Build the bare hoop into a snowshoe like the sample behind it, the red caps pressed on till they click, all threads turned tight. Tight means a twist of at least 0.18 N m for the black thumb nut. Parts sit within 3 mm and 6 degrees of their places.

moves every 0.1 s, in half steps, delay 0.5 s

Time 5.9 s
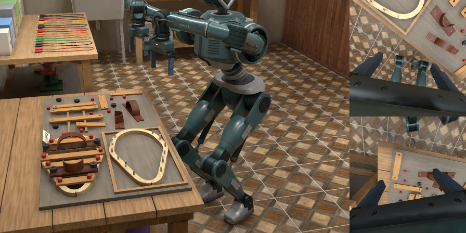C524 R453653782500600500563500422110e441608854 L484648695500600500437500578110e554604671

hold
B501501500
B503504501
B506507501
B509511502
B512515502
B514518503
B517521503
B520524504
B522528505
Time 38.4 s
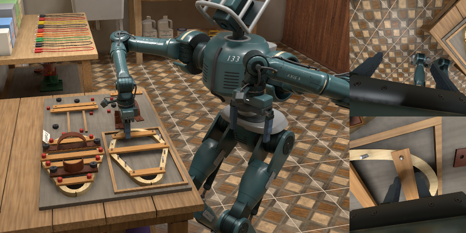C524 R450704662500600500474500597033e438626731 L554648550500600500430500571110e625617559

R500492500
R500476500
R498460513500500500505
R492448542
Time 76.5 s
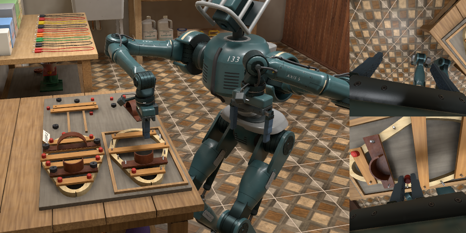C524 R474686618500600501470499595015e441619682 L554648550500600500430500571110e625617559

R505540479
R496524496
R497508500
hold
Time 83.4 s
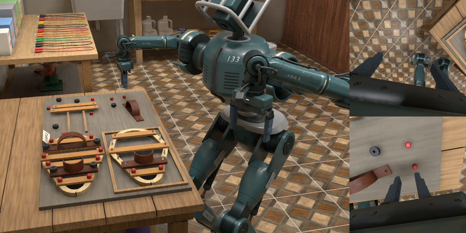C524 R435695774500600500469500595032e508641787 L554648550500600500430500571110e625617559

R500522500500498500500
R499532501
R499538501
R500536500e497514497
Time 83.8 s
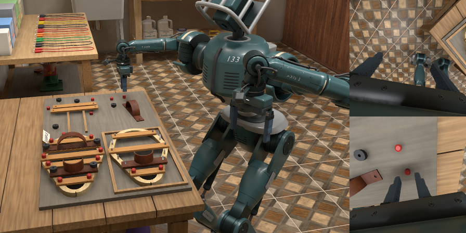C524 R434699775500600500469500595032e508642787 L554648550500600500430500571110e625617559

R500526500
R500512500
R500504500
hold
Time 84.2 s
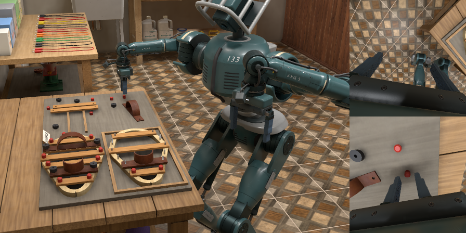C524 R434705775500600500468500595032e508643787 L554648550500600500430500571110e624617559

R500500500500500500468
hold
hold
hold
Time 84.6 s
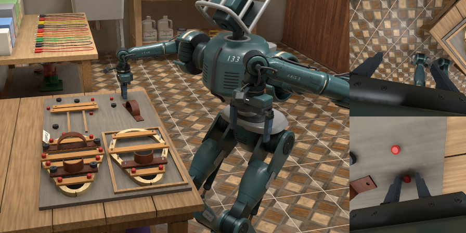C524 R434709775500600500468500595032e507644786 L554648550500600500430500571110e625617559

hold
hold
hold
hold
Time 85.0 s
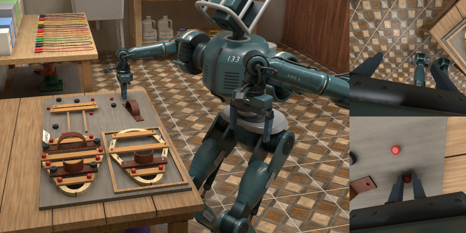C524 R434709775500600500468500595015e507644786 L554648550500600500430500571110e625617559

R500482500
R502460496
R505436479e503484503
R510422457e499488501
R516434422e496492501
R523456391e483494499
R525480375e470500497
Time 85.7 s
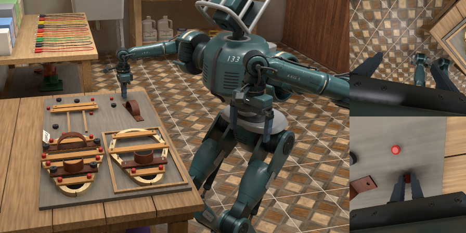C524 R434707775500600500468500595015e508643786 L554648550500600500430500571110e625617559

R527494368e458502495
R529500367e440496490
R529502370e429494486
R530502369e413492478
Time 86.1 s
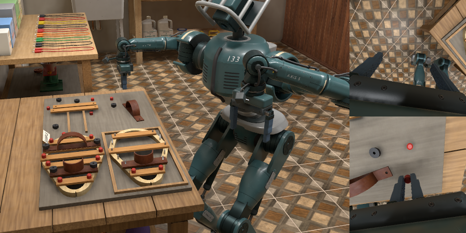C524 R437692763499600500468500595015e507641787 L554648550500600500430500571110e625617559

R532502367e400484469
R534502370e388480453
R540502368e379474439
R544502372
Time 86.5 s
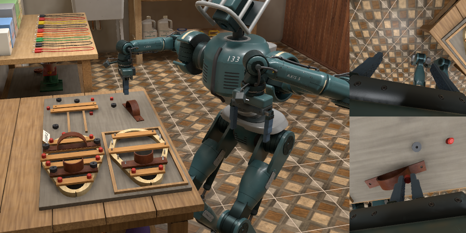C524 R442690735500600501468499595015e495640785 L554648550500600500430500571110e624617559

R550502372499498499500
R555500376
R562500377496500498500e403458361
R570500384
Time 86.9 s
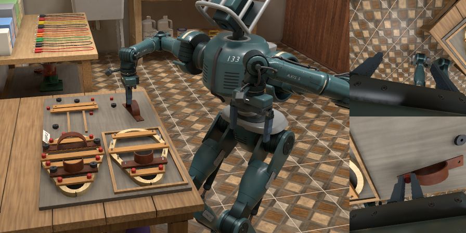C524 R449690707499600501468499595015e471636775 L554648550500600500430500571110e625617559

R576500390
R581504390
R582506394e478484332
R578514404497500497500e497494350
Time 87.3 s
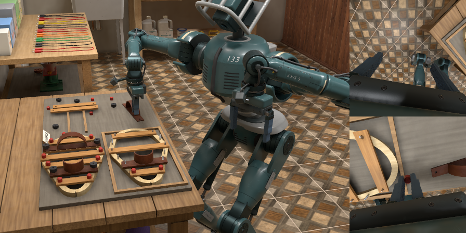C524 R460691680499600501467499595015e445627749 L554648550500600500430500571110e624617559

R567522416e512506369
R544530442
R522532467499500499500
R506522489
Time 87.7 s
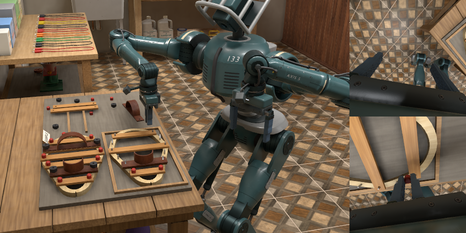C524 R476691657499600501468499595015e435622713 L554648550500600500430500571110e625617559

R500508497
hold
hold
R499504499
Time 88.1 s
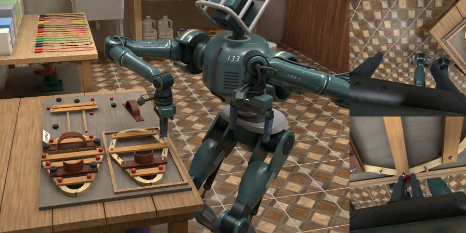C524 R487696642500600500467500595015e437624693 L554648550500600500430500571110e625617559

R499506499
R499510499
R500512500
R500514500
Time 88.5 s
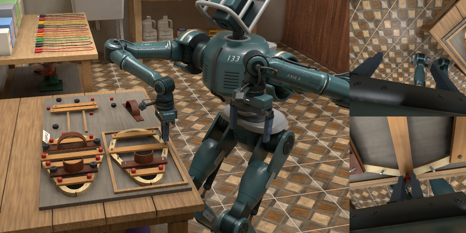C524 R488698641500600500467500595015e437625692 L554648550500600500430500571110e625617559

R500514500
hold
hold
hold
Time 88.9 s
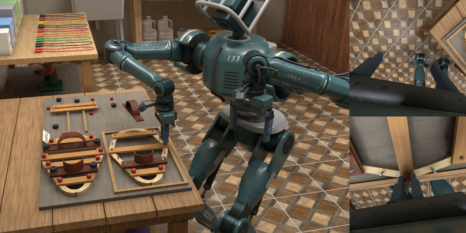C524 R488700641500600500468500595015e437626692 L554648550500600500430500571110e625617559

R500510500
R500518500
R500524500
R499528501
hold
R499518501
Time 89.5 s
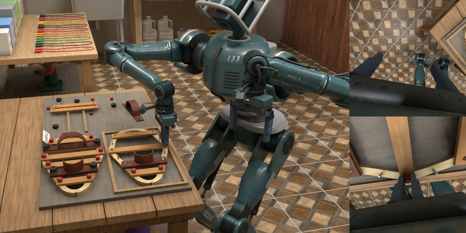C524 R488702641500600500467500595015e437627692 L554648550500600500430500571110e625617559

R499506501
R499494501
R499492501
R500492500
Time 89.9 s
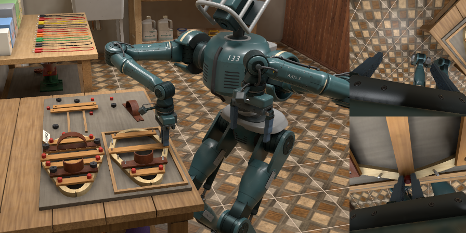C524 R488703641500600500467500595015e437628692 L554648550500600500430500571110e625617559

hold
hold
R500498500500500500510
hold
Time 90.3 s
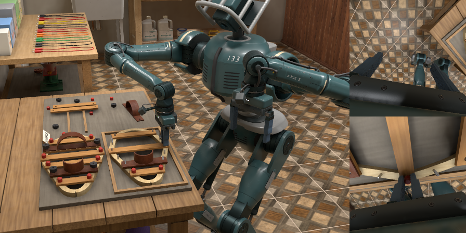C524 R488702641500600500467500595015e437628692 L554648550500600500430500571110e625617559

hold
hold
R499498501
R497484503
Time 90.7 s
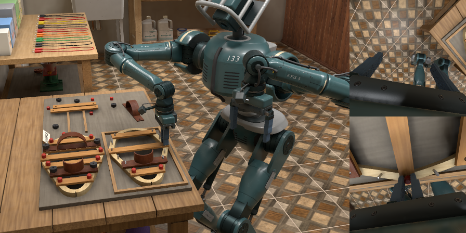C524 R488702641500600500467500595015e437628692 L554648550500600500430500571110e625617559

R491470511500500500507
R469468541e491476562
R445474571e490480606
R430484592e495494644
R422494602501500501500e508504662
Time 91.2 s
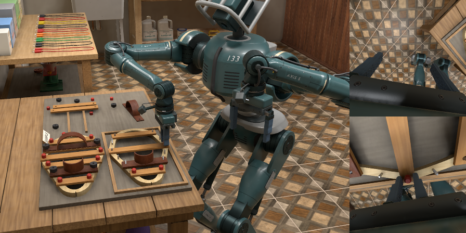C524 R487701641500600500467500595025e437627693 L554648550500600500430500571110e625617559

R417500609
R416500607
R416500610
R417500609
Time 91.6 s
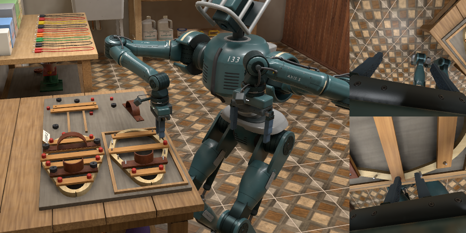C524 R480695652500600500467500595032e435623714 L554648550500600500430500571110e624617559

R417500609
R417500609503500503500
R419500610e588528577
R416500610e578530557
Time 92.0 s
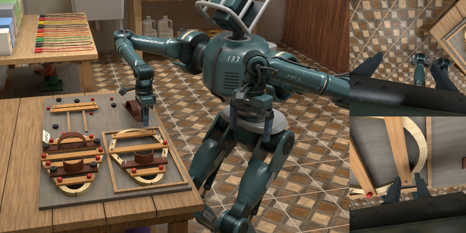C524 R463694675501600500467501595032e446628750 L554648550500600500430500571110e625617559

R417500609
R417500609
R419500607
R419498607e525510513
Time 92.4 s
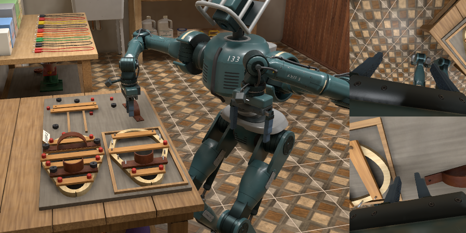C524 R446694698500600500467500595032e466634772 L554648550500600500430500571110e625617559

R419498607e508510503
R417500609501498501500e496498498
R418500606e486494494
R418502603e475494487
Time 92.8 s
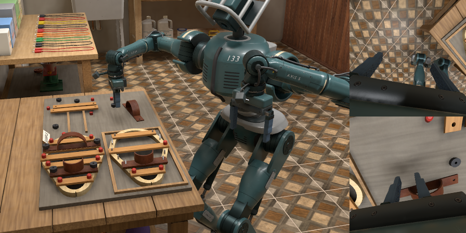C524 R429694721501600499467501594032e478637779 L554648550500600500430500571110e625617559

R425506594e466490482
R433512581e466490480
R451518557
R471522534
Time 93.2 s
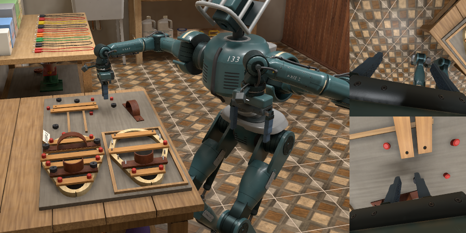C524 R413695745501600499466501594032e478638779 L554648550500600500430500571110e625617559

R485516513
hold
hold
hold
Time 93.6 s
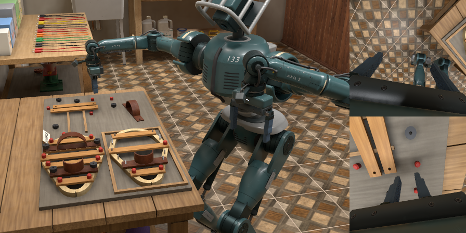C524 R399697764501600499466501594032e471636775 L554648550500600500430500571110e625617559

hold
R500510500
R501520499
R501534499
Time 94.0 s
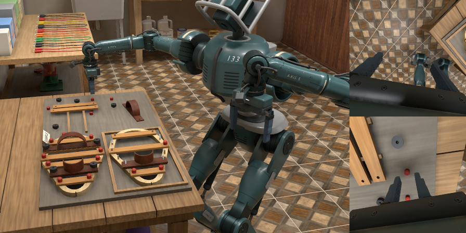C524 R396699767500600500466500594032e470636774 L554648550500600500430500571110e625617559

R500540500
R500536503
R500526500
R500512500
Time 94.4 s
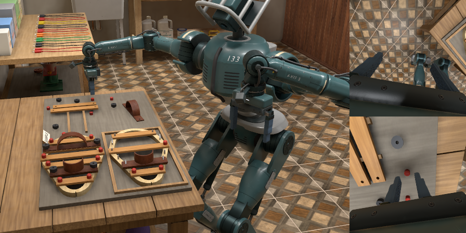C524 R396701767500600500466500594032e470636774 L554648550500600500430500571110e625617559

R500504500
hold
R500500500500500500468
hold
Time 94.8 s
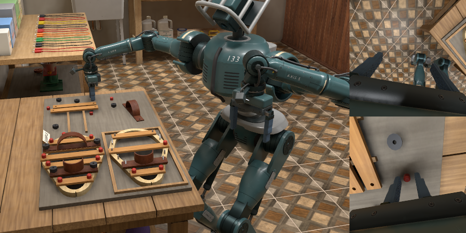C524 R396709767500600500466500594032e468635774 L554648550500600500430500571110e625617559

hold
hold
hold
hold
hold
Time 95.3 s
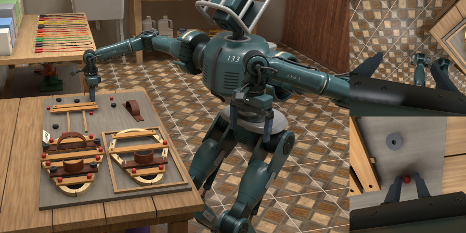C524 R396709767500600500466500594022e468635774 L554648550500600500430500571110e625617559

hold
R500484500
R502464496e511506506
R510444478e518508511
R520436453
R531450421
R540470397
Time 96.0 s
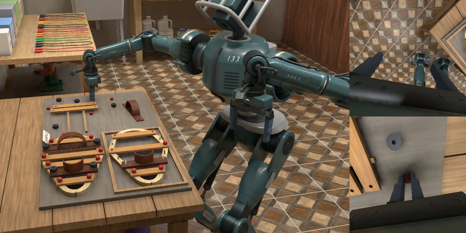C524 R396709767500600500466500594015e468635774 L554648550500600500430500571110e625617559

R545486385e499504499
R548496379499498499500
R548502379
R548504382
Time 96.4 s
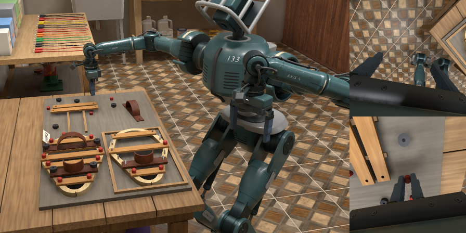C524 R399697760499600500466500594015e472636776 L554648550500600500430500571110e625617559

R548502379
R548502379
R548502377
R548502379
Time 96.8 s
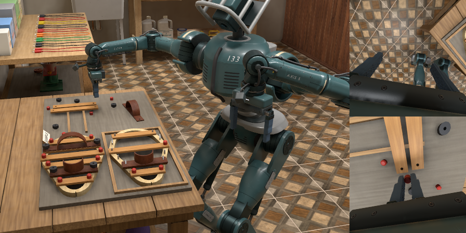C524 R408694735499600501466499594015e470636775 L554648550500600500430500571110e625617559

R548500382
R548502382
R548502379e441478413
R546504384499500499500e444472405
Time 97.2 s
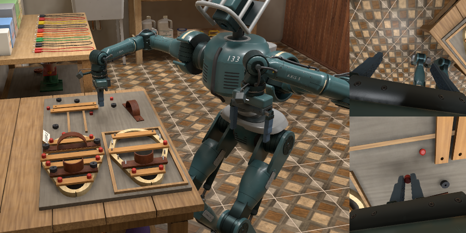C524 R418694709500600501466499594015e460632767 L554648550500600500430500571110e625617559

R543504392
R538508410
R528514435497500500500
R515518463
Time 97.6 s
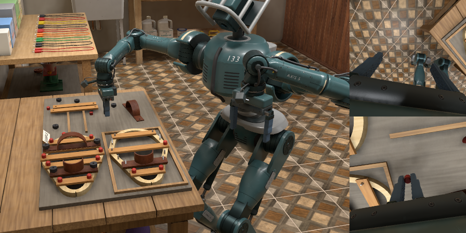C524 R428695684500600501466499594015e447628751 L554648550500600500430500571110e625617559

R507512483
hold
hold
hold
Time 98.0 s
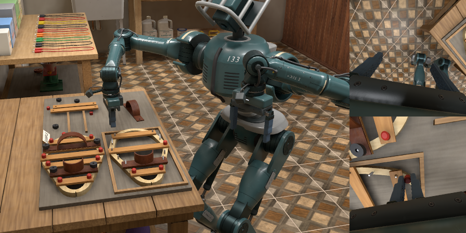C524 R436696662500600501465499594015e439625733 L554648550500600500430500571110e624617559

R499502501
R497506500
R499510501
R500514500
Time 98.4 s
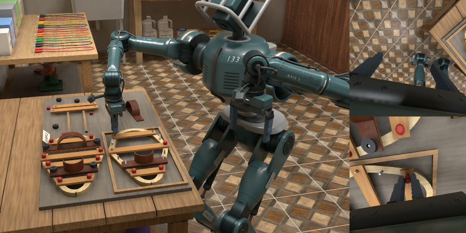C524 R438698659500600500466500594015e438625731 L554648550500600500430500571110e624617559

R500514500
R500514500
hold
hold
R500500500
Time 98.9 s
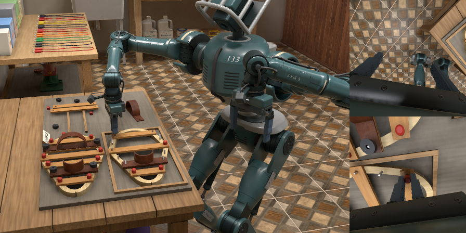C524 R437699659500600500466500594015e438626731 L554648550500600500430500571110e625617559

hold
R500502500
R500508500
R500516500
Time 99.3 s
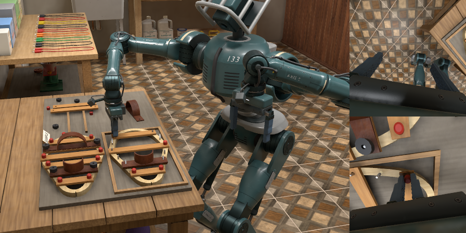C524 R437702659500600500466500594015e438627730 L554648550500600500430500571110e625617559

R500522500
R500528500
hold
R499520501
R499508501
R499498501
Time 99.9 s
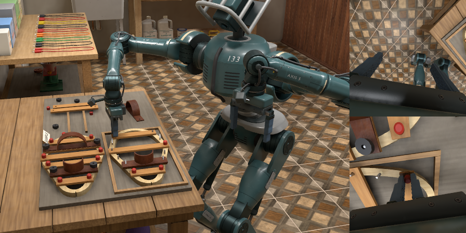C524 R438702659499600500466500594015e438627730 L554648550500600500430500571110e625617559

R500494500
hold
hold
hold
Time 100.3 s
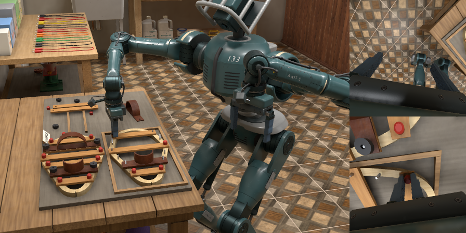C524 R438702659499600500465500594015e438627730 L554648550500600500430500571110e625617559

R500498500501500499510
R500498500500500500509
hold
hold
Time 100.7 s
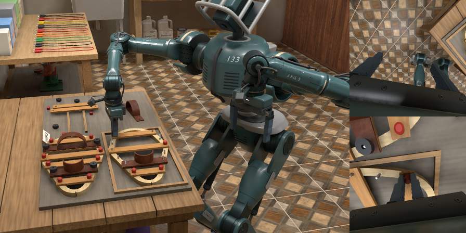C524 R437702659499600500465500594015e438627730 L554648550500600500430500571110e624617559

R501498501
R500486503
R498472510501500499518
R492468539500496500500
R486474574500492500500
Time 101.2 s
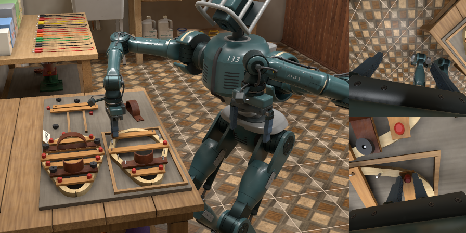C524 R437702659499600500465500594024e438627730 L554648550500600500430500571110e624617559

R482484602500488500500
R481492616500484500500
R480498622500482500500
R480500625503480500500
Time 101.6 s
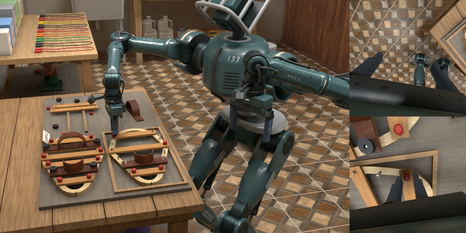C524 R437697661500600500465500594034e439626735 L554648550500600500430500571110e625617559

R480500625503480500500
R480500622503480500500e586530576
R480500622503478500500e586534563
R480500622500478500500
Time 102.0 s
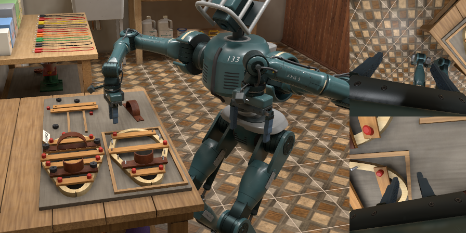C524 R434695683500600499456501590042e452630758 L554648550500600500430500571110e625617559

R480500625500480500500
R481502619503482500500
R483506610503484500500e554510521
R486510593501486501500e542510514
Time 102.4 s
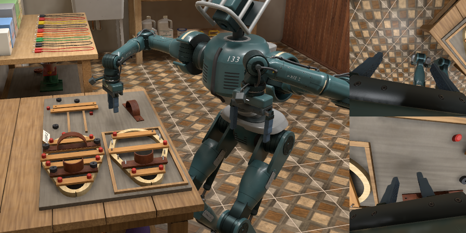C524 R430695709500600500443500582042e470636775 L554648550500600500430500571110e625617559

R491518562500492500500
R495520534500496500500
R496514514
hold
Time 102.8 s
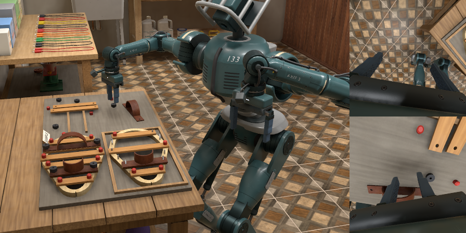C524 R427695735500600500432500573042e486639782 L554648550500600500430500571110e625617559

hold
hold
R500500500
R500502500
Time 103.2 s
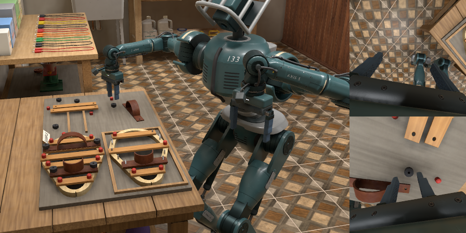C524 R425699747500600499428501569042e490640784 L554648550500600500430500571110e625617559

R500510500501498499500
R500520500
R500532500
R500538500e500504500
R499534499e499510499
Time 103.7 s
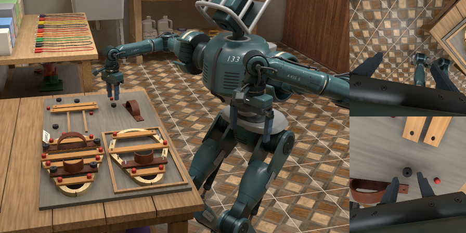C524 R425699747500600499428500569042e490640784 L554648550500600500430500571110e625617559

R499526499e500504500
R500514500
hold
hold
